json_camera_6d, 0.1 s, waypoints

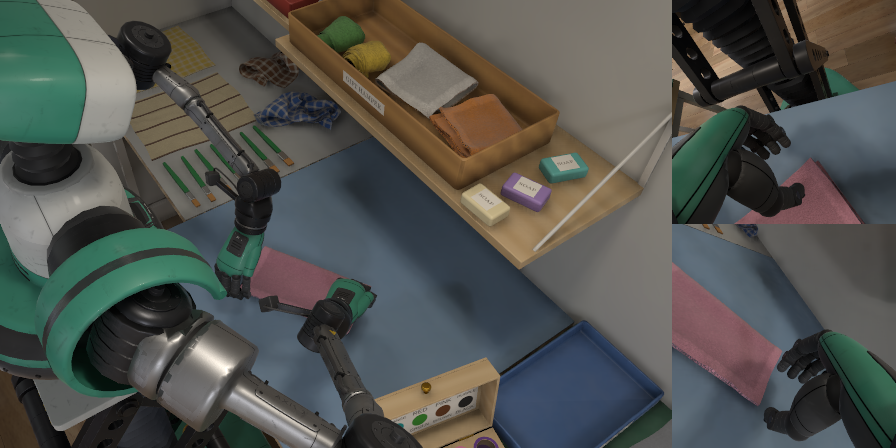R 13 171 1207, 7 52 85, 35 -81 47, 44, tips 14 17 124, 21 76 125, 4 76 126, -12 77 121, -27 79 109. L -187 99 1274, 9 49 87, 54 -76 37, 44, tips 15 -17 124, 21 -77 125, 4 -77 126, -12 -77 122, -28 -79 109. Base. Camera 1092, 1 -67 -75
{"right": {"position": [0.013, 0.171, 1.207], "rotation": [-0.935, -0.261, 0.242, 0.348, -0.810, 0.471], "gripper": 0.044, "thumb": [0.014, 0.017, 0.124], "index": [0.021, 0.076, 0.125], "middle": [0.004, 0.076, 0.126], "ring": [-0.012, 0.077, 0.121], "little": [-0.027, 0.079, 0.109]}, "left": {"position": [-0.187, 0.099, 1.274], "rotation": [-0.839, -0.435, 0.327, 0.537, -0.758, 0.370], "gripper": 0.044, "thumb": [0.015, -0.017, 0.124], "index": [0.021, -0.077, 0.125], "middle": [0.004, -0.077, 0.126], "ring": [-0.012, -0.077, 0.122], "little": [-0.028, -0.079, 0.109]}, "base": [0.000, 0.000, 0.000]}

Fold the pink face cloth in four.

{"right": {"position": [0.014, 0.166, 1.203], "rotation": [-0.936, -0.258, 0.241, 0.344, -0.817, 0.462], "gripper": 0.044, "thumb": [0.015, 0.017, 0.124], "index": [0.021, 0.075, 0.125], "middle": [0.004, 0.076, 0.125], "ring": [-0.012, 0.077, 0.121], "little": [-0.027, 0.078, 0.109]}, "left": {"position": [-0.187, 0.099, 1.273], "rotation": [-0.848, -0.421, 0.321, 0.523, -0.762, 0.383], "gripper": 0.046, "thumb": [0.015, -0.017, 0.124], "index": [0.021, -0.076, 0.125], "middle": [0.004, -0.078, 0.126], "ring": [-0.012, -0.078, 0.122], "little": [-0.028, -0.078, 0.109]}, "base": [0.000, 0.000, 0.000]}
